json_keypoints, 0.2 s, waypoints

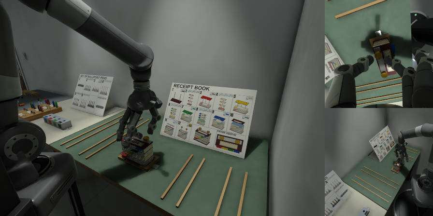R 275 -317 139, -1 1 -100, -68 74 1, 26, tips 0 -26 175, 30 95 176, 0 23 178, -30 95 176. Base. Camera -286 -436 449, 93 7 -35, 7 -100 -3
{"arm": {"points": [276.0, -318.7, 259.4, 290.4, -334.2, 139.1, 259.5, -300.6, 139.7], "thumb": [0.0, -25.8, 175.0], "index": [30.3, 95.2, 176.2], "middle": [0.0, 23.1, 177.6], "ring": [-30.3, 95.3, 176.0]}, "base": [0.0, 0.0, 0.000]}

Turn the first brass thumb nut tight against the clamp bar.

{"arm": {"points": [285.9, -300.3, 270.8, 308.2, -311.0, 150.4, 260.7, -287.8, 151.2], "thumb": [0.0, -29.3, 175.7], "index": [30.3, 115.6, 164.3], "middle": [0.0, 27.7, 178.1], "ring": [-30.3, 113.2, 166.0]}, "base": [0.1, 0.0, 0.000]}
